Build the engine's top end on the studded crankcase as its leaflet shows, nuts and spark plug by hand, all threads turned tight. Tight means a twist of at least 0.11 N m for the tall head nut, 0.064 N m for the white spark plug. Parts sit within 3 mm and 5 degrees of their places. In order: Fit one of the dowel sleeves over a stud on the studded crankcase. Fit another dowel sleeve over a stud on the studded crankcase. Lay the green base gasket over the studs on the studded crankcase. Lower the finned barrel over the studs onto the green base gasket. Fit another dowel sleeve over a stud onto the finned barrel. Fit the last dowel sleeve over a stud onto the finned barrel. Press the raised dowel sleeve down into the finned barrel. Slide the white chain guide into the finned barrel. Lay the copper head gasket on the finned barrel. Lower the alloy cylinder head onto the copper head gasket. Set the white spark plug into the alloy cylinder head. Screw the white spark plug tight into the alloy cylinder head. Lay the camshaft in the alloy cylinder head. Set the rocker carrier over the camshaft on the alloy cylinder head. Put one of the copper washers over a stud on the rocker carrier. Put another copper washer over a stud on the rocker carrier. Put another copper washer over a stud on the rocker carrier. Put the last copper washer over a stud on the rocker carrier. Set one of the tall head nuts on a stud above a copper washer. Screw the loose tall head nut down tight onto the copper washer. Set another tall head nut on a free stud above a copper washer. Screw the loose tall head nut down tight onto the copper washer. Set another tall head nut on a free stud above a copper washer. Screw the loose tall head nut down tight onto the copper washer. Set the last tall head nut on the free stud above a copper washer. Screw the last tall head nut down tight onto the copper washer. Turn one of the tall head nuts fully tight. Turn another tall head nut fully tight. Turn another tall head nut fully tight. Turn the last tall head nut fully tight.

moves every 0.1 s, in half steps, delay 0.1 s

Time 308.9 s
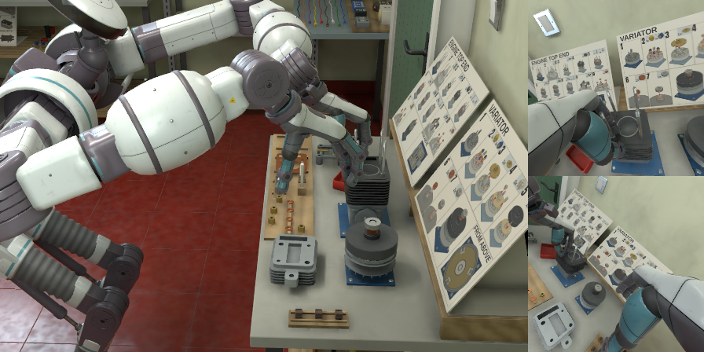C529 R525649519499600500596501529111t521492653i530624655m506624655e399627471 L552681598509596474405500468008t521463653i524424654m509445593e492622716

Li499499500
hold
Li500498500
hold
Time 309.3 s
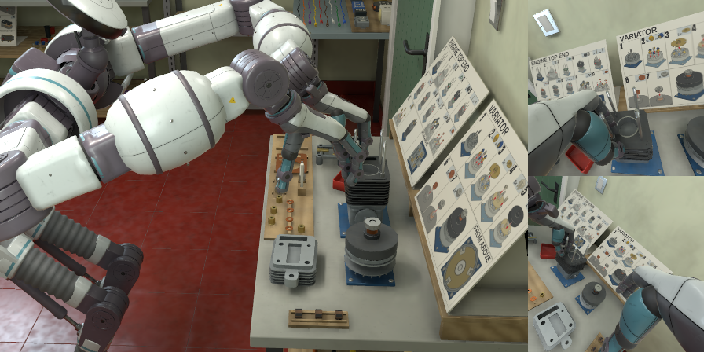C529 R525649519499600500596500529111t521492653i530624655m506624655e399627471 L553681598509596473405500468008t521463653i524423654m509445593e493622716

hold
L500500502
L504494511500498502500
L508482521498498502500
L503456526e488476523
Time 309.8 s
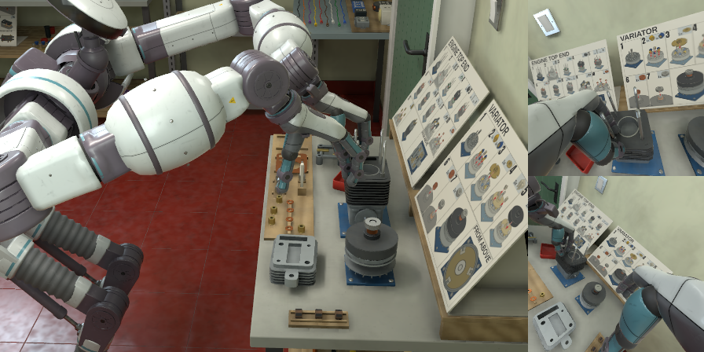C529 R525649519499600500596501529111t521492653i530624655m506624655e399627471 L553681599509596474406500467009t521463653i524422654m508445593e492622717

L495432527
L487416535
L482420544e477466539
L486428542e477464535
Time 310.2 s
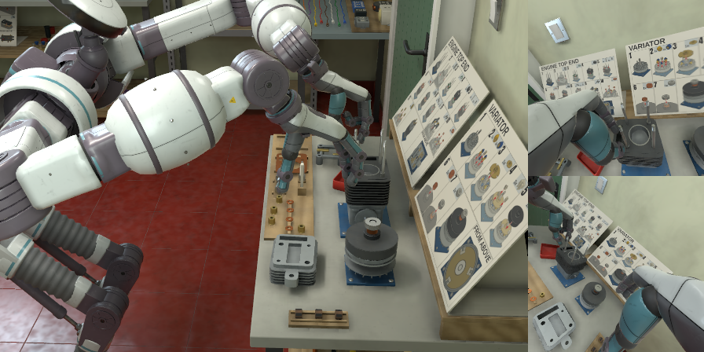C529 R525649519499600500596500529111t521492653i530624655m506624655e399626471 L552666607509596473406499467009t521463653i524422654m508445593e488615725

L491442535e481474528
L494468520e489486517
L497490505
hold
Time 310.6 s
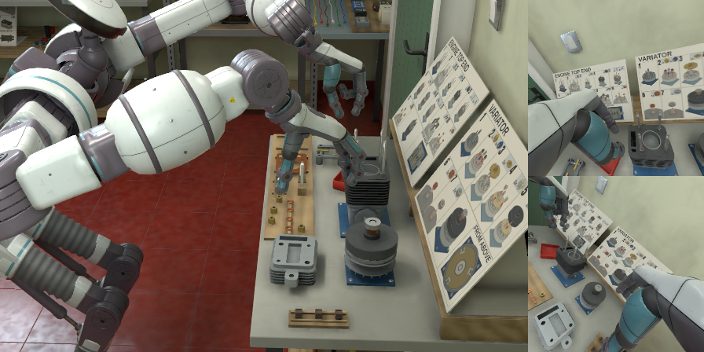C529 R525649519499600500596500529111t521492653i530624655m506624655e399626471 L550656613509596473406499467009t521463653i524422654m508445593e485611729

hold
L482514510504504499500
L459528521510508498500
L441542530514512499500e488500531
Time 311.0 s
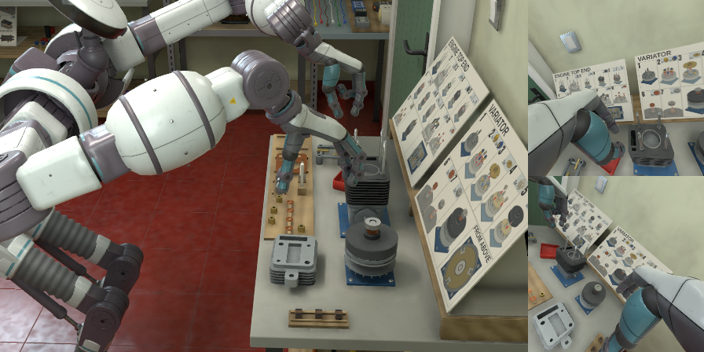C529 R525649518499600500596501529111t521492653i530624655m506624655e399626471 L547658614508596475405500469009t521463653i524422654m508445593e484612732

L431552534518516498500e486500533
L429564535520518498500e488508533
L431572532522518498500e491510528
L440576528522518498500e496512519
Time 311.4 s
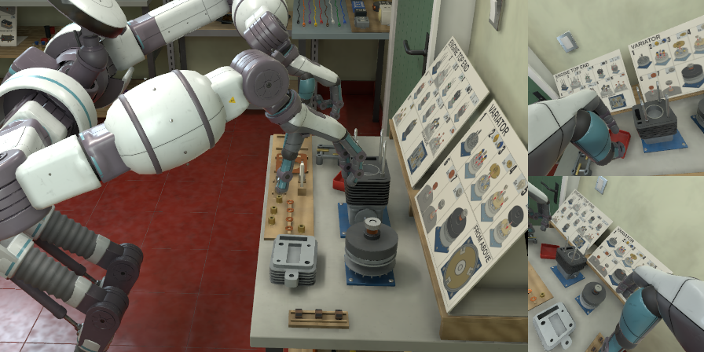C529 R525649519499600500596500529111t521492653i530624655m506624655e399626471 L532670622509599487402506481009t521463653i524422654m508445593e482613739

L449576522520516498500e500514512
L464570515516512501500e506518501
L477556509510510500500e506518499
L491532504
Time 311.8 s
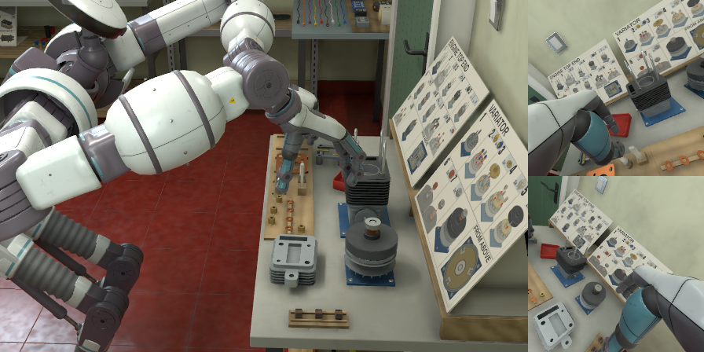C529 R525649519499600500596500529111t521492653i530624655m506624655e399626471 L523684627510600498401510492009t521463653i524422654m508445593e482615740

L496512501502502502500
hold
hold
hold
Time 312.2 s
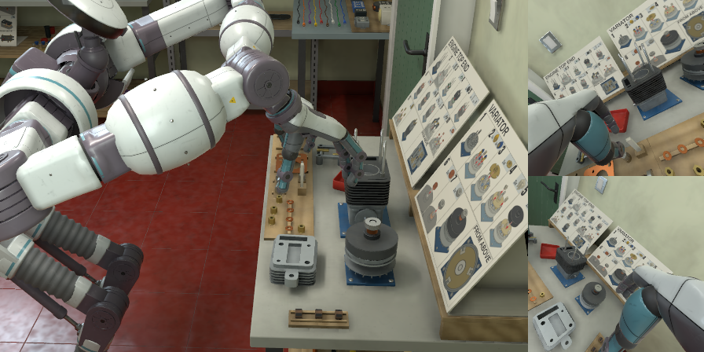C529 R525649519499600500596500529111t521492653i530624655m506624655e399626471 L522688627510600500401510495009t521463653i524422654m508445593e483617740

hold
L508522490
L514542481500498498500
L511550483e517524482
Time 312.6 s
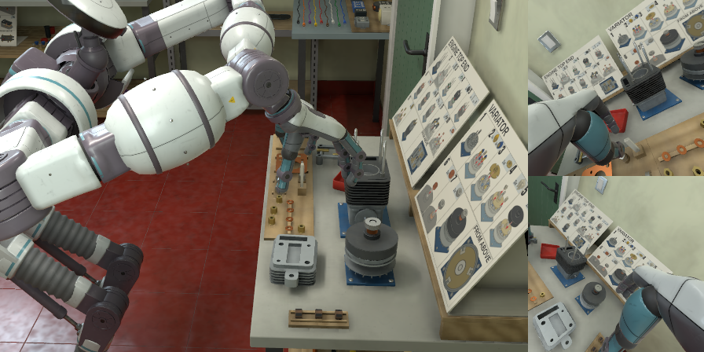C529 R525649519499600500596500529111t521492653i530624655m506624655e399626471 L523691626510600500401510494009t521463653i524422654m508445593e483618739

L507542493e510518490
L502524500e504508499
Le500502502
L498500500
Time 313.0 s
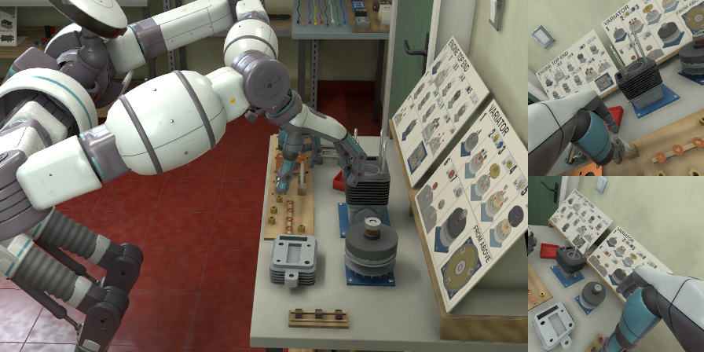C529 R525649519499600500596501529111t521492653i530624655m506624655e399626471 L524698624510599500401510494009t521463653i524422654m508445593e486622736

hold
hold
hold
Lt500496500i500502501
Lt500495500i500503501
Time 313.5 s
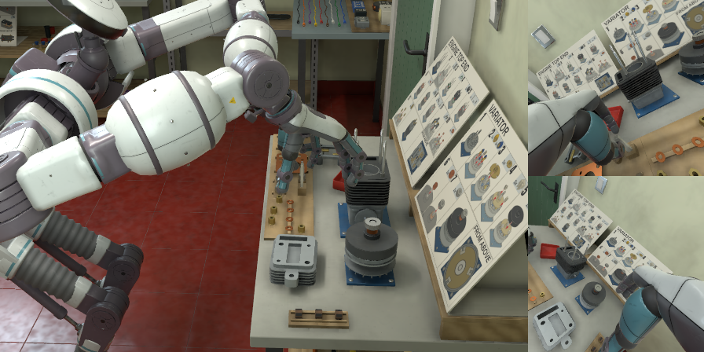C529 R525649519499600500596501529111t521492653i530624655m506624655e399627471 L524698624510599500401510494009t521463653i524422654m508445593e486622736

Lt500495500i500504500
Lt500495500i501507500
Lt500496500i501506500
Lt500496500i501506500
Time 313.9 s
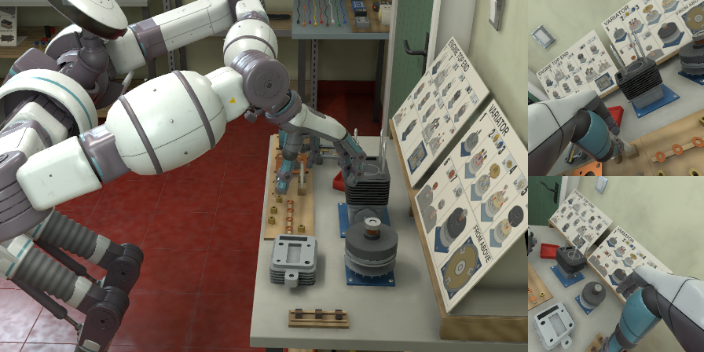C529 R525649519499600500596501529111t521492653i530624655m506624655e399627471 L524698624510599500401510494001t522457653i524426655m508445593e486622736

Lt500496500i501507500
Lt500498499i500504499m500500499
Lt500492497i501509497m500500497
Lt501487495i502513495m500501496
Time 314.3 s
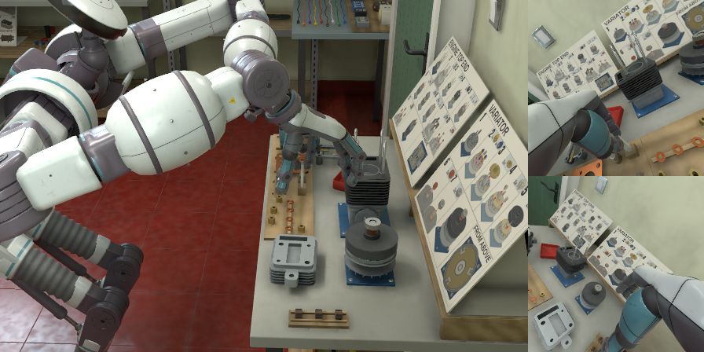C529 R525649519499600500596501529111t521492653i530624655m506624655e399627471 L524698624510599500401510494000t522455654i525431656m508445593e486622736

Lt501485495i502513495m500500496
Lt502485495i503514495m500500496
Lm500500496
Li502514495m500500496
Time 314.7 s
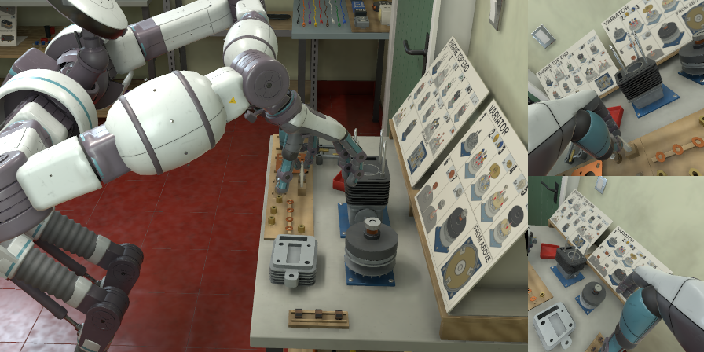C529 R525649519499600500596501529111t521492653i530624655m506624655e399627471 L524698624510599500401510494000t521454653i525432655m508446588e486622736

Lm500500496
L500490500
L500474500m500500496
L500460500
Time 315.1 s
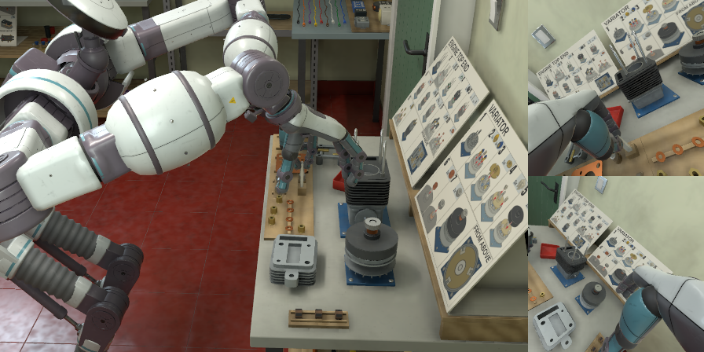C529 R525649519499600500596501529111t521492653i530624655m506624655e399627471 L524696624510599500401510494000t521454653i525432655m508446583e486621736

L500452500m500499497e491474506
L502440500e489468504
L504424497e485460507
L505410495498500502500e484458501
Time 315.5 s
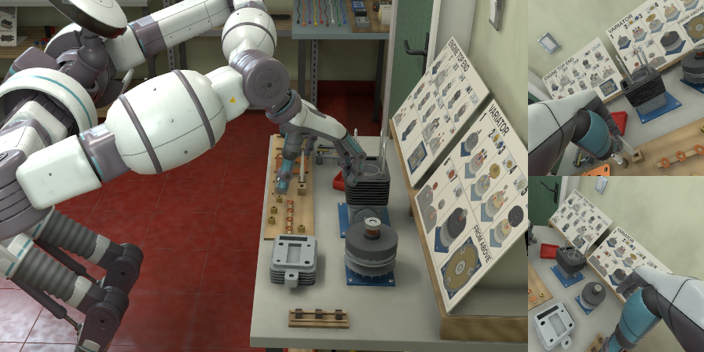C529 R525649519499600500596500529111t521492653i530624655m506624655e399626471 L524687624510599500401510494000t521454653i525432655m508445580e484616737

L511398494e481450498
L518392490e484450491
L525392485e488454480
L540402478e494460471
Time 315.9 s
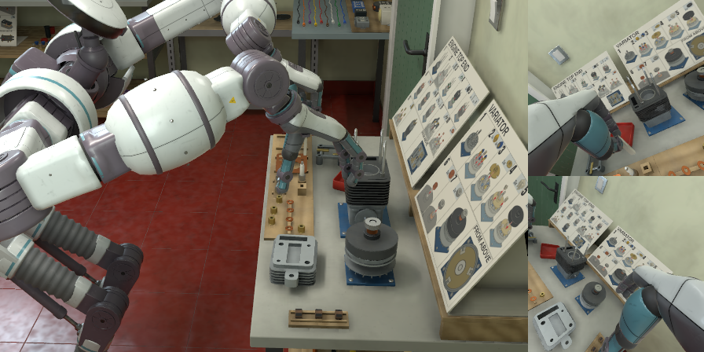C529 R525649519499600500596501529111t521492653i530624655m506624655e399626471 L527666623510600499401510493000t521454653i525432655m508445579e480606737

L556420466e503470456
L573448457500500500500e513484444
L584484450e524504436
L582522453e529520441
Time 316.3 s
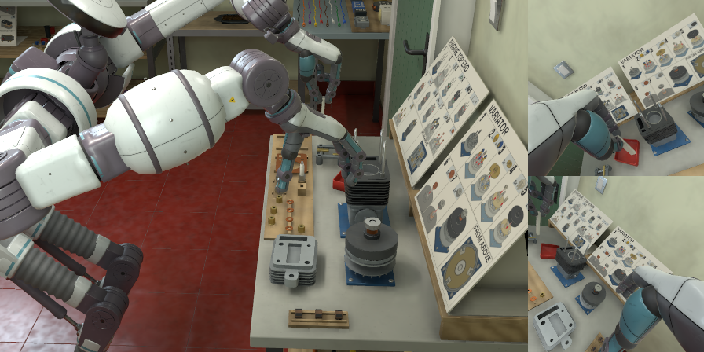C529 R525649519499600500596501529111t521492653i530624655m506624655e399626471 L541648615509600500401509494000t521454653i525432655m508445579e482600724

L570550461e529530451
L548560474500500498500e522532469
L526558487e515528485
L511540494
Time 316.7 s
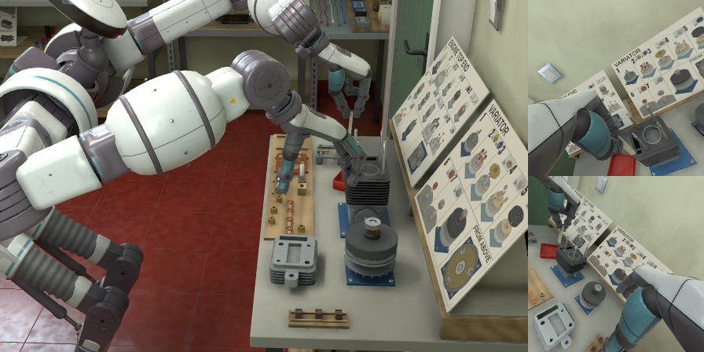C529 R525649518499600500596501529111t521492653i530624655m506624655e399626471 L553656607508600500401508493000t521454653i525432655m508445579e487605717

hold
hold
hold
L500502500
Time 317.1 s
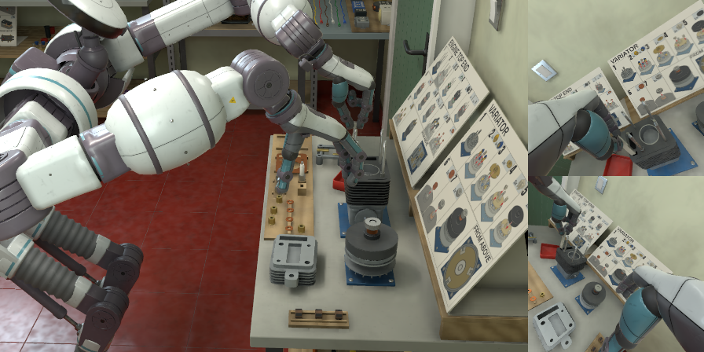C529 R525649519499600500596500529111t521492653i530624655m506624655e399626471 L554661607509600500401509493000t521454653i525432655m508445579e488607716

hold
hold
hold
L500500500
L500504500
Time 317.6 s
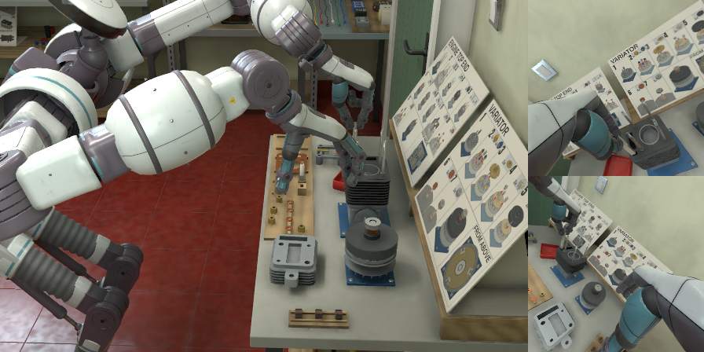C529 R525649519499600500596501529111t521492653i530624655m506624655e399626471 L554661607509600500401509493000t521454653i525432655m508445579e488607716

L500506500500500498500
L500508498499500496500t503486496m500500499
L498508498
L498508500500500498500
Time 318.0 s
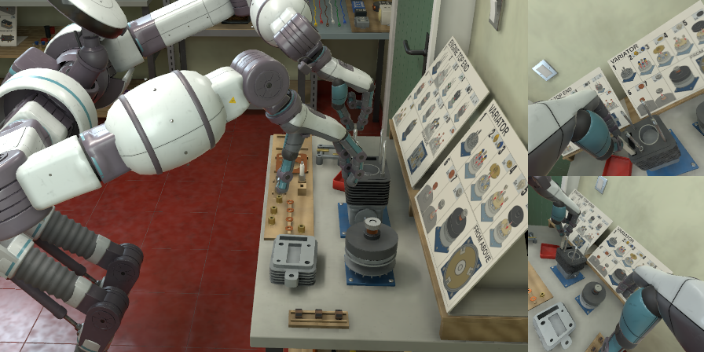C529 R525649519499600500596501529111t521492653i530624655m506624655e399626471 L554663606511599500401511493000t521454653i525432655m508444579e488608716

L500508500
L500510500
L500510500
L500510500
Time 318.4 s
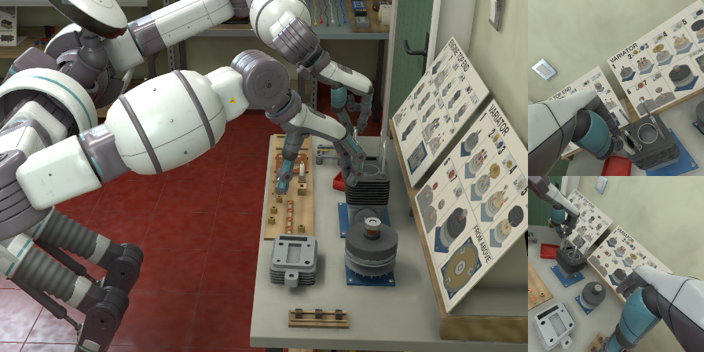C529 R525649519499600500596501529111t521492653i530624655m506624655e399626471 L554664606511599499401511493000t521454653i525432655m508445579e488609717

L500508500
L500506500
hold
hold
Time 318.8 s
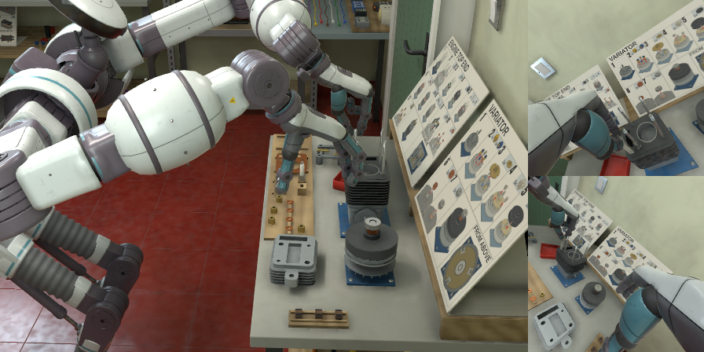C529 R525649519499600500596501529111t521492653i530624655m506624655e399626471 L554666606511599499401511493000t521454653i525432655m508445579e488610717

hold
hold
hold
L500496500
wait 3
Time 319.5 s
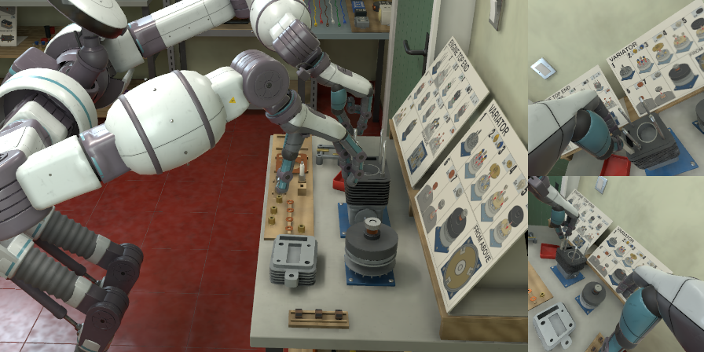C529 R525649519499600500596501529111t521492653i530624655m506624655e399626471 L554665606511599499401511493000t521454653i525432655m508445579e488610717

L500518500
L500536500e504512501
L500550500e506518501
L500550500e508522498
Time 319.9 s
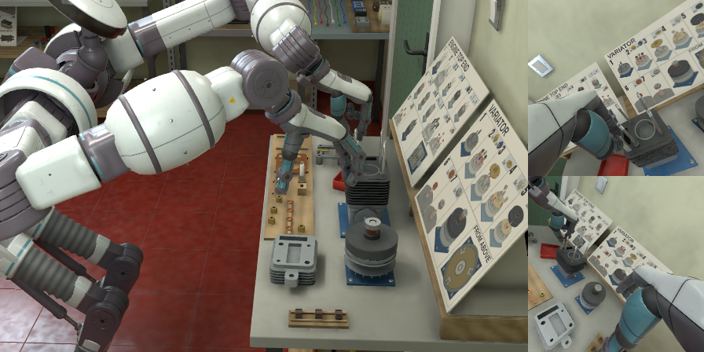C529 R525649519499600500596500529111t521492653i530624655m506624655e399626471 L554670606511599499401511493000t521454653i525432655m508445579e489611717

L500550500e508526500
L502540500e506520501
L500522500498498500500e502508502
hold
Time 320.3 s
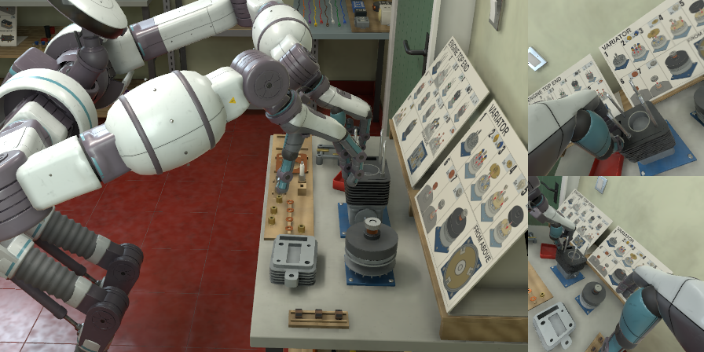C529 R525649519499600500596500529111t521492653i530624655m506624655e399626471 L554680606511599499401511493000t521454653i525432655m508445579e491616717

L500500500500500500500
hold
Lt503489497i502510497
Lt501496499i501503499
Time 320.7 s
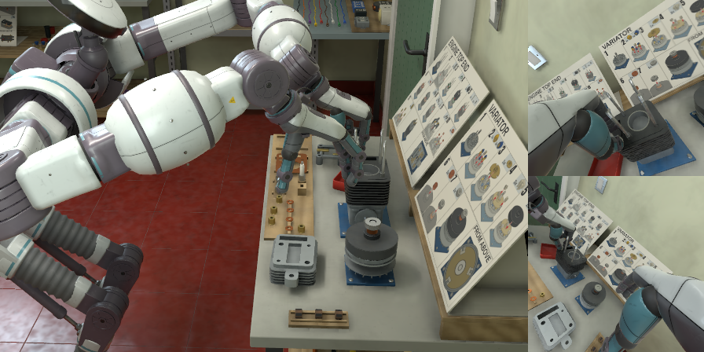C529 R525649519499600500596501529111t521492653i530624655m506624655e399626471 L554680606511599499401511493000t522454653i525432655m508445579e491616717

Lt500501500i500499500
hold
Lt500501500
Li500499500
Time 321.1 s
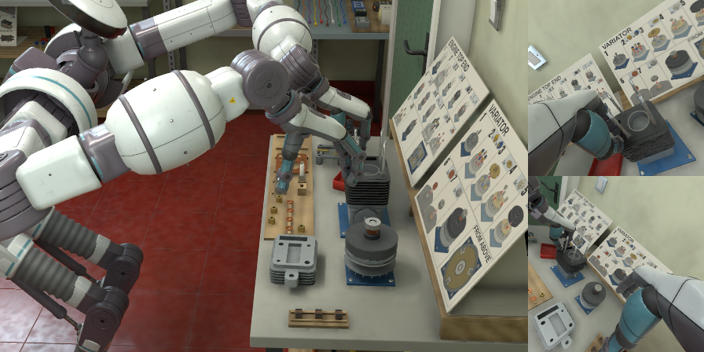C529 R525649519499600500596501529111t521492653i530624655m506624655e399626471 L554680606511599499401511493000t522456653i525430655m508445579e491616717

Lt500503500i500497500
Lt500507499i499492499m500501503
Lt500508499i499492499m500500505
Lt500505500i499494500m500503507
Lt500501500m500501508
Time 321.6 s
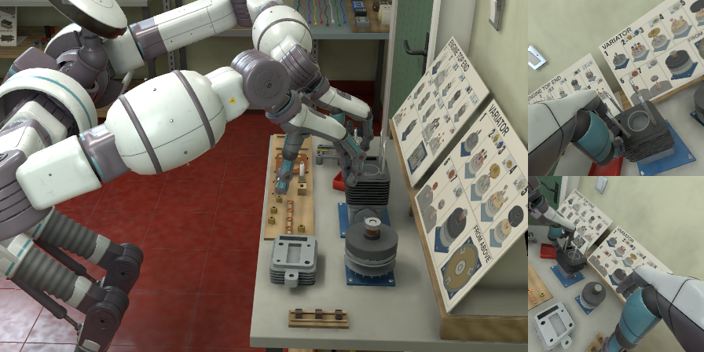C529 R525649519499600500596501529111t521492653i530624655m506624655e399626471 L554680606511599499401511493009t521463653i524422655m508446584e491616717

Lm500499505
L500496502t500499500m500499505
L500472502
L499444506m500500503
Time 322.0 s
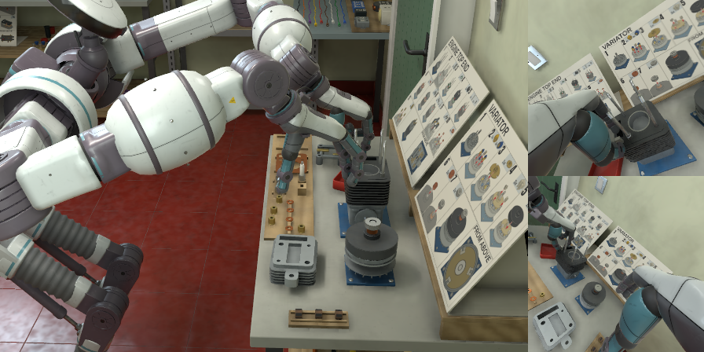C529 R525649519499600500596501529111t521492653i530624655m506624655e399626471 L554678607511599499401511493009t521463653i524421655m509446591e490615717

L500420518m500500502e484464513
L500408529e478456523
L500414533e478462525
L502432528e482468520
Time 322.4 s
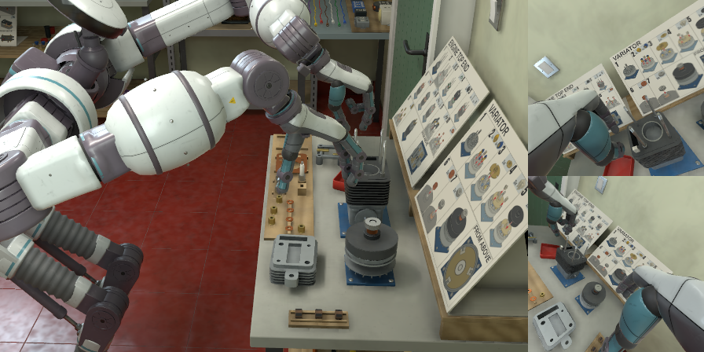C529 R525649519499600500596500529111t521492653i530624655m506624655e399626471 L554660612511599499401511493009t521463653i524421655m509446592e486607722

L503464516e490482510
L501488506e497496505
hold
hold
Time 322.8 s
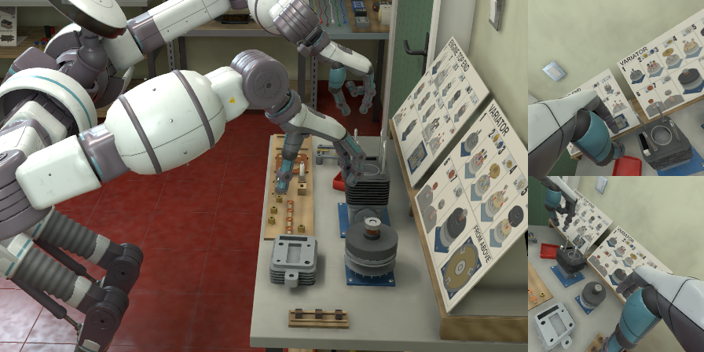C529 R525649519499600500596501529111t521492653i530624655m506624655e399626471 L555655614511599499401511493009t521463653i524421655m509446592e485605723

L485508517t500502501i500498500
L467516539500502502500t500505501i499495500
L455526560501504504500t500508500i499492500
L447534570501504504500t500510500i498490500e475514577
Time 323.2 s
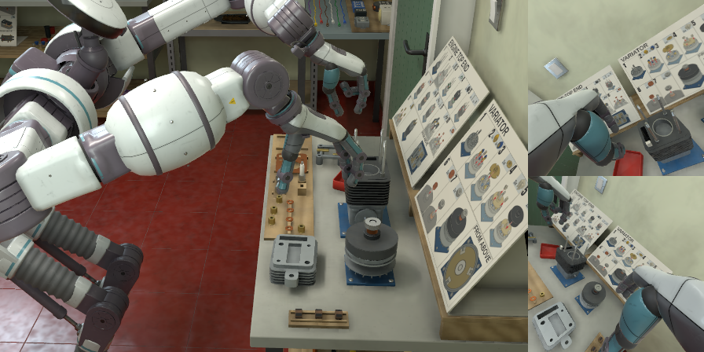C529 R525649518499600500596500529111t521492653i530624655m506624655e399626471 L550657619510599499401510494013t521466654i523418655m509446592e484606728

L441544573501504504500t500511500i498489500e470516582
L441548573501504506500t500512500i499489500e468522582
L443554571500504508500t500512500i499489500e467530580
L444558568500506508500t500512500i500489500e465532579
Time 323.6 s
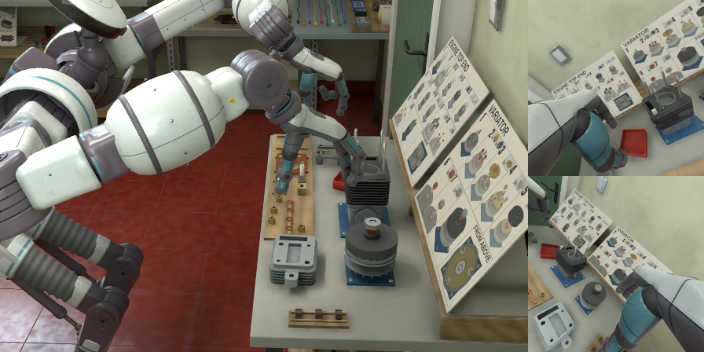C529 R525649519499600500596500529111t521492653i530624655m506624655e399626471 L536668637507600499400507497037t521481654i521403655m509446592e476612750

L448564568501506506500t500510500i500490500e465534570
L452568563501504506500i500494499e467540568
L456576556502504508500e471544559
L461582549501506506500e472544553
